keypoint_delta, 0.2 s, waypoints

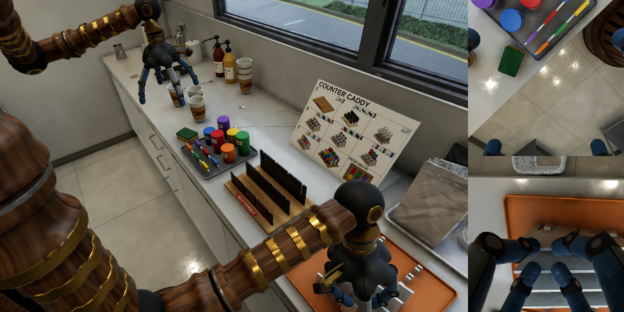R 223 664 246, 14 97 -21, 22 18 96, 27, tips 0 -24 179, 23 0 178, 0 23 178, -23 0 179. L -287 459 945, 0 100 0, 54 0 -84, 195, tips 0 110 179, 110 0 179, 0 -110 179, -110 0 179. Base. Camera 1641, -6 65 76, 100 9 0

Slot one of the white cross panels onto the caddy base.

R498507501501498493503500502t500500499i500500500m499500500r500500500 L500500500500500500500500500 B500500500
